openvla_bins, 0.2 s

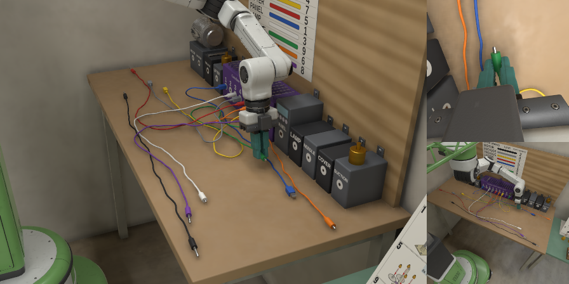R 130 30 1347, 9 94 32, -92 20 -34, 12. Base. Camera 1553, -2 -88 -48

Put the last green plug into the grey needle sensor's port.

130 127 125 128 103 115 0 128 128 128
